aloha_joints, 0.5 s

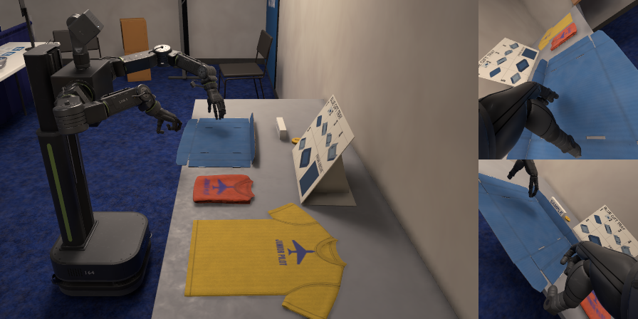R joints 119 74 -113 136 70 -61 51, 438 -218 129, 4 0 -100, 95 30 4, 27, tips 13 12 90, 13 67 91, 5 37 63, -8 34 56, -18 33 50. L joints 99 38 -105 82 115 -48 -28, 596 111 83, 0 -1 -100, -46 89 -1, 81, tips 13 10 103, 18 -87 105, 3 -89 105, -10 -90 103, -24 -88 86. Torso joints 603. Base. Camera 708 -1746 808, 1 89 -46, 100 0 1
[1.733, 0.666, -1.832, 1.432, 2.009, -0.829, -0.482, 1.00, 0.013, 0.010, 0.103, 0.018, -0.087, 0.105, 0.003, -0.089, 0.105, -0.010, -0.090, 0.103, -0.024, -0.088, 0.086, 2.084, 1.293, -1.967, 2.379, 1.213, -1.072, 0.895, 0.34, 0.013, 0.012, 0.090, 0.013, 0.067, 0.091, 0.005, 0.037, 0.063, -0.008, 0.034, 0.056, -0.018, 0.033, 0.050, 0.603, 0.000, 0.000, 0.000]

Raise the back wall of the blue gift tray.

[1.693, 0.625, -1.830, 1.394, 2.000, -0.806, -0.494, 1.00, 0.013, 0.010, 0.103, 0.018, -0.089, 0.105, 0.003, -0.090, 0.105, -0.010, -0.090, 0.103, -0.024, -0.088, 0.086, 1.974, 1.095, -1.995, 2.440, 0.913, -1.099, 1.295, 0.34, 0.012, 0.012, 0.090, 0.013, 0.067, 0.091, 0.005, 0.037, 0.063, -0.008, 0.034, 0.056, -0.018, 0.032, 0.050, 0.602, 0.000, 0.000, 0.000]
